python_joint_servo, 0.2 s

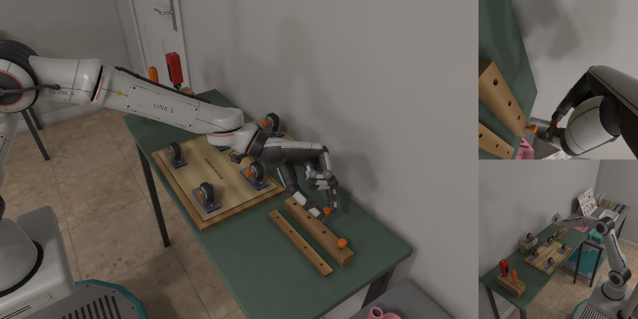R joints 15 29 93 -106 40 42, 740 -368 108, -4 -82 -57, 98 -14 13, 2, tips 22 50 176, 22 82 178, 9 64 89, -14 60 79, -31 60 72. Torso joints 356. Base. Camera 321 -718 665, 39 68 -62, 85 -52 -3
arm.servo_j([0.266, 0.498, 1.618, -1.854, 0.704, 0.729])
arm.gripper.move(0.002)
arm.move_thumb(0.022, 0.050, 0.176)
arm.move_index(0.022, 0.082, 0.178)
arm.move_middle(0.009, 0.064, 0.089)
arm.move_ring(-0.014, 0.060, 0.079)
arm.move_little(-0.031, 0.060, 0.072)
torso.move(0.356)
base.move(0.000, 0.000, 0.000)

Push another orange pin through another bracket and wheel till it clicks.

arm.servo_j([0.297, 0.456, 1.587, -1.546, 0.618, 0.557])
arm.gripper.move(0.000)
arm.move_thumb(0.025, 0.078, 0.165)
arm.move_index(0.028, 0.055, 0.166)
arm.move_middle(0.009, 0.064, 0.090)
arm.move_little(-0.031, 0.059, 0.072)
